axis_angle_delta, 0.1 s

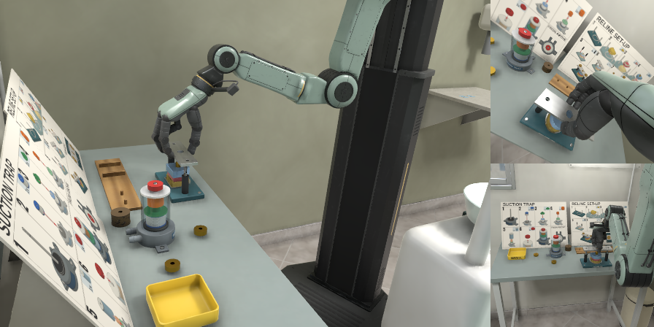R 542 -249 930, 0 0 -100, 92 -40 0, 39, tips 20 22 149, 31 80 150, 8 80 150, -13 51 68. Base. Camera 1211 528 1325, -71 -59 -38, -65 75 7

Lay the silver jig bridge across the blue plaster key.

position: 0.2 -0.2 -0.1; rotation: 0.01 0.00 1.00 0.5; gripper: 2.4; thumb: 0.2 2.0 -0.4; index: -0.1 -1.0 -0.2; middle: -0.1 -1.0 -0.3; ring: 0.0 -0.1 0.1
base: 0.0 0.0 0.0
